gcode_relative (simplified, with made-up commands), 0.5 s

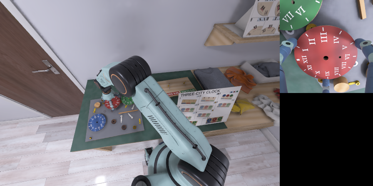R 447 383 46, -1 0 -100, -64 77 1, 126, tips 0 -73 147, 61 36 147, -60 33 147. Base. Head -7 56. Camera 40 201 733, 56 -7 -83, -13 -99 0

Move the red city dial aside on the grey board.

G91 G1 X0.1 Y-0.2 Z-4.6 A0.0 B0.0 C0.0 S111.4
